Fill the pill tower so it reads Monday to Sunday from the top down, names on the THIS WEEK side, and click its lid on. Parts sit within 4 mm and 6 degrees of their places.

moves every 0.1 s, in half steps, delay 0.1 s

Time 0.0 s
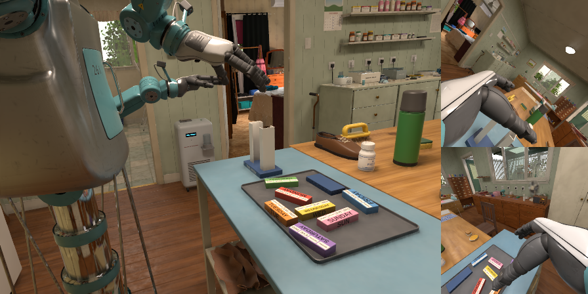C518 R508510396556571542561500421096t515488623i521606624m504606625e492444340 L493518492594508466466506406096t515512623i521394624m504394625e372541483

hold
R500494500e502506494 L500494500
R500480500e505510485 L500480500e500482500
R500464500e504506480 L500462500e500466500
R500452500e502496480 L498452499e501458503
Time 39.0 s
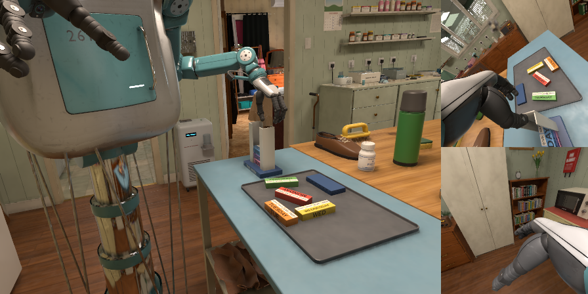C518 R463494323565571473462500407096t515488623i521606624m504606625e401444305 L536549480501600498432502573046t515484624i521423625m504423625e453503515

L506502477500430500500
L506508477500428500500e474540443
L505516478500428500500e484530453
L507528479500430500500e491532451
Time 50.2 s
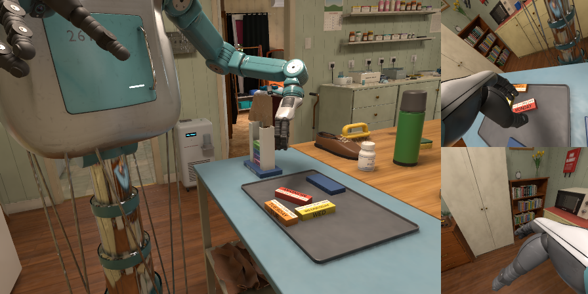C518 R463494323565571473462500407096t515488623i521606624m504606625e401444305 L543564450499600501535499594044t515483625i521424626m504424625e499498512

L530562382501436498500
L530562383501438498500
L528562389501442498500e485566409
L524556407501454498500
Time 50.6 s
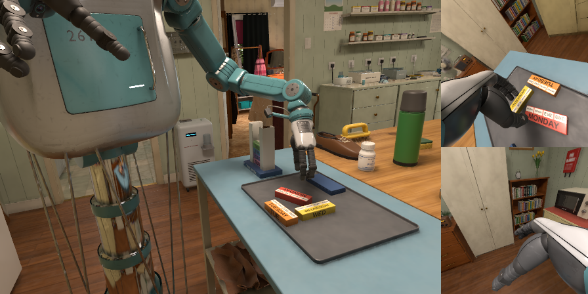C518 R463494323565571473462500407096t515488623i521606624m504606625e401444305 L549577425499600502490498599044t515483625i521424626m504424625e499512497

L517548430501466498500
L509536459501478498500
L504522482501490498500
L501510496
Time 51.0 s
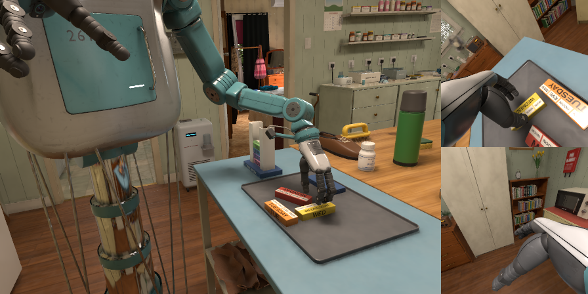C518 R463494323565571473462500407096t515488623i521606624m504606625e401444305 L552586412498600502468497595044t515483625i521424626m504424625e497520482

hold
hold
L499514502
L499526502
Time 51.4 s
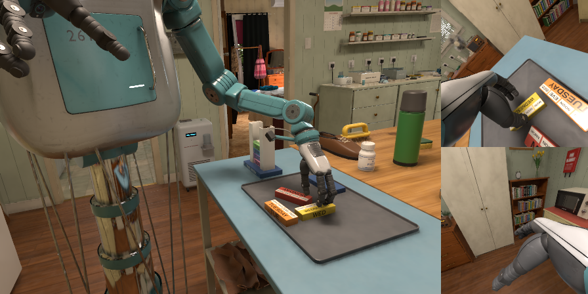C518 R463494323565571473462500407096t515488623i521606624m504606625e401444305 L552587412499600502467497594044t515483625i521424626m504424625e497521481

L500534500
L500534500t501496500i500503500m500503500
L499526502t501490500i500509500m500508500
L500516500t500497500i500504500m500503500
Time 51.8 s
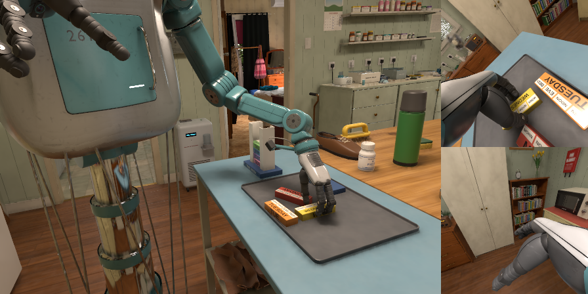C518 R463494323565571473462500407096t515488623i521606624m504606625e401444305 L552594412499600503467497595041t515481625i521425626m504425625e497522479

Lt500493499i500504499m500502500
L498502499t501488497i499506498m500502499
Lt501483496i499510498m500505499
Lm500505498
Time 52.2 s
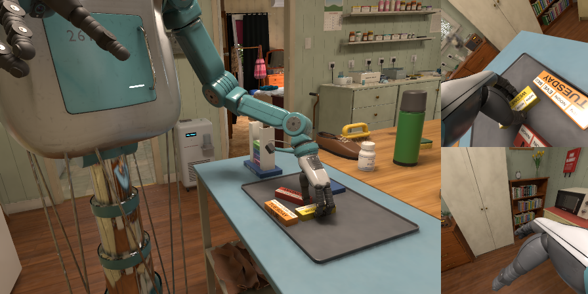C518 R463494323565571473462500407096t515488623i521606624m504606625e401444305 L552595412499600502467497594032t515476624i521429625m504429625e497522478

L500498500i500511498m500506499
L500488500
L501474503
L498452512500506500500
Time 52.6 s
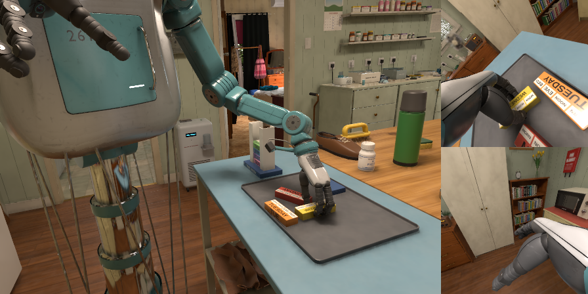C518 R463494323565571473462500407096t515488623i521606624m504606625e401444305 L552594412499600503467497595031t515476624i521430625m504429625e497522478

L493434527500514500500
L488420551500526500500
L482416574500538500500e514452585
L477416598499550502500e515438591
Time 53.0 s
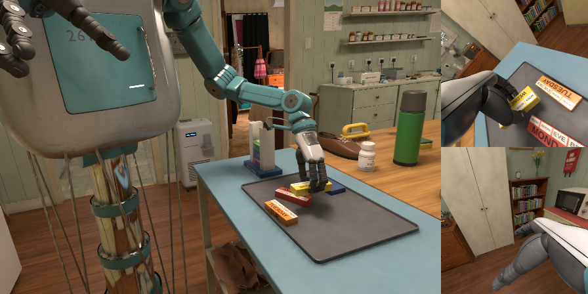C518 R463494323565571474462500407096t515488623i521606624m504606625e401444305 L550579420500600503481497598031t515476624i521430625m504429626e498517489

L472420611499558502500
L471420615499562502500
L471422615499562502500
L471430615499562502500
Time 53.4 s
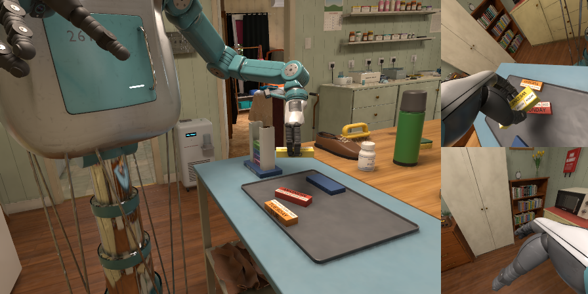C518 R463494323565571474462500407096t515488623i521606624m504606625e401444305 L544561444501600502523498597031t515476624i521430625m504429626e500502509

L473440615500562500500
L472458617502562501500
L472476619502562501500
L472490619501562503500
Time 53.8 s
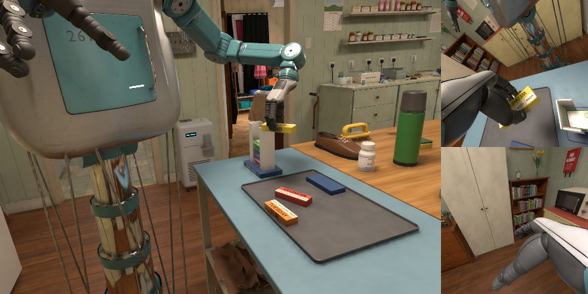C518 R463494323565571474462500407096t515488623i521606624m504606625e401444305 L538550468502600502564497577031t515476624i521430625m504429626e498490519

L473498615501560503500
L475502603502554501500
L478502587500546500500
L485500565500534500500
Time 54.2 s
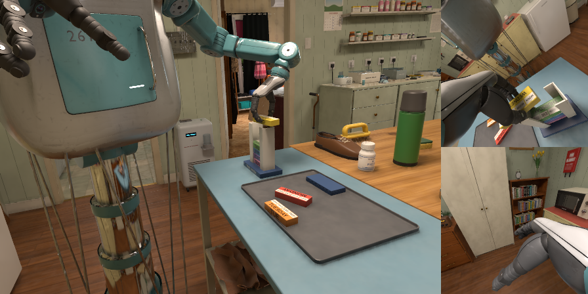C518 R463494323565571474462500407096t515488623i521606624m504606625e401444305 L532549491502600501590498544031t515476624i521430625m504429626e494484524

L491502541502520501500
L496502520
L498500506502502501500
L500500500
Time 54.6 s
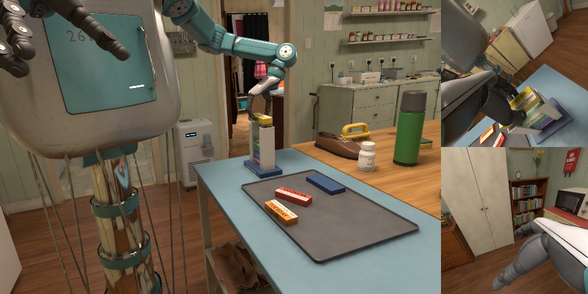C518 R463494323565571473462500407096t515488623i521606624m504606625e401444305 L530549499502600501595498532031t515476624i521430625m504429626e492481526

hold
hold
hold
L500508500
L501518498498502499500
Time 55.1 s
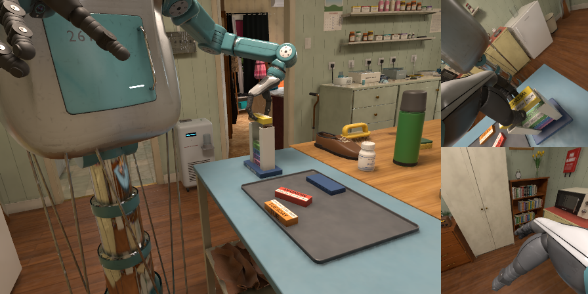C518 R463494323565571473462500407096t515488623i521606624m504606625e401444305 L530550499502600501595498532031t515476624i521430625m504429626e492481526

L501522498
L500526500
L500538500
L500550500t502486497i499509498m500505498
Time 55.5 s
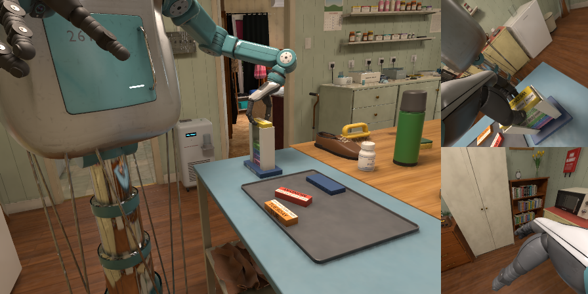C518 R463494323565571473462500407096t515488623i521606624m504606625e401444305 L530555498502600500595498531031t515476624i521430625m504429626e493483525

L500556500501500498500
L500554500
L500542500
L500530500t501489498i500507499m501503499
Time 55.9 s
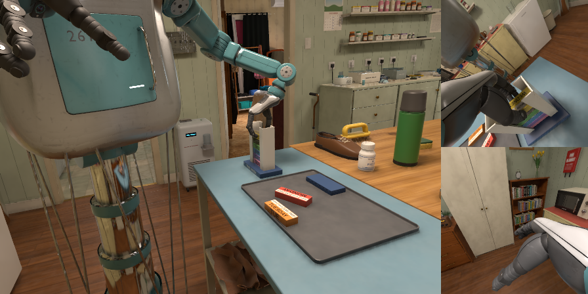C518 R463494323565571473462500407096t515488623i521606624m504606625e401444305 L530567498503600500595497531031t515476624i521430625m504430625e495487522

L500518500t500496500i500502500m500501500
L500510500t500501500i500499500m500499500
Lt500501500
Lt500502500i500498500m500498500
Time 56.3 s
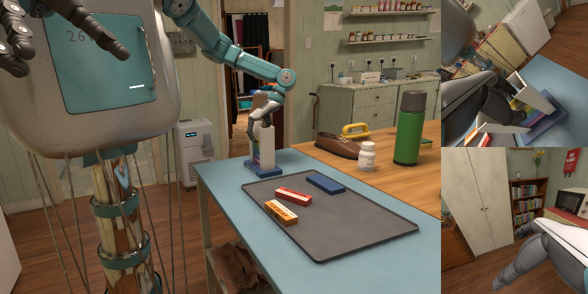C518 R463494323565571473462500407096t515488623i521606624m504606625e401444305 L530570498503600500595497531035t515478625i521428626m504428625e495489521

L500500500t500502500i500498500m500498500
Lt500506500i500495500m500495500
hold
hold
L500488500
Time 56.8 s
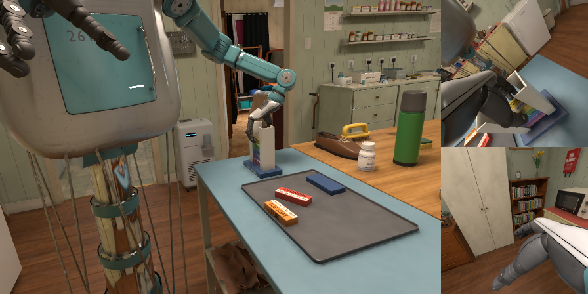C518 R463494323565571473462500407096t515488623i521606624m504606625e401444305 L531570498503600500595497531045t515483625i521423626m504423625e495489521

L500470500
L500446500
L501426498
L499422491
